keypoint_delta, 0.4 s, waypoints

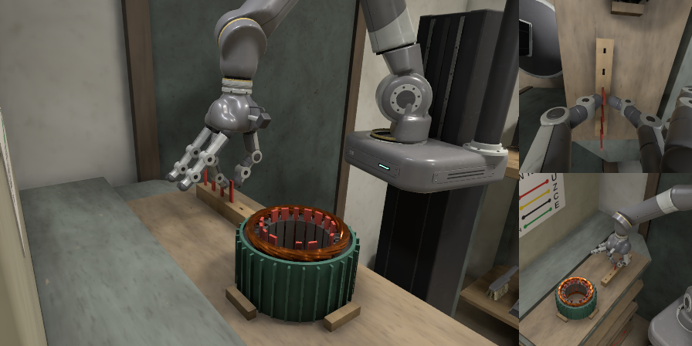R -54 253 697, -6 100 -4, -81 -7 -59, 8, tips 0 -17 176, 30 121 160, 0 14 178, -30 119 162. Camera 363, 1 33 95, 100 -3 0

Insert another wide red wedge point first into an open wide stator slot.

R501501500492499495505500505t500506500i500503497m500494500r500506494
